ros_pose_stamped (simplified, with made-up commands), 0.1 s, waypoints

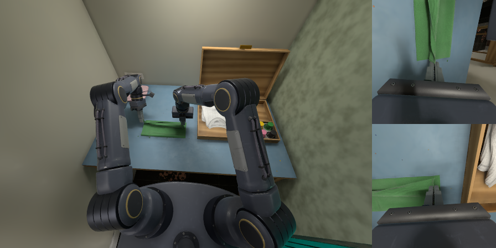R 517 66 39, 0 0 -100, 4 -100 0, 2. L 514 314 39, -56 -13 -82, -83 5 56, 1. Base. Head 5 55. Camera 47 8 708, 57 5 -82, 9 -100 0
right_pose: {position: {x: 0.5169, y: 0.0660, z: 0.0389}, orientation: {x: -1.000, y: -0.019, z: 0.000, w: 0.002}}
right_gripper: {position: 0.0018}
left_pose: {position: {x: 0.5136, y: 0.3137, z: 0.0387}, orientation: {x: 0.671, y: -0.677, z: -0.158, w: 0.259}}
left_gripper: {position: 0.0014}
base: {forward: 0.0000, left: 0.0000, turn_left: 0.000}
head: {pan: 0.088, tilt: 0.961}

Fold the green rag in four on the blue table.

right_pose: {position: {x: 0.5209, y: 0.0664, z: 0.0289}, orientation: {x: -1.000, y: -0.019, z: -0.002, w: 0.002}}
right_gripper: {position: 0.0000}
left_pose: {position: {x: 0.5176, y: 0.3141, z: 0.0267}, orientation: {x: 0.670, y: -0.676, z: -0.160, w: 0.263}}
left_gripper: {position: 0.0011}
base: {forward: 0.0000, left: -0.0001, turn_left: -0.001}
head: {pan: 0.086, tilt: 0.961}
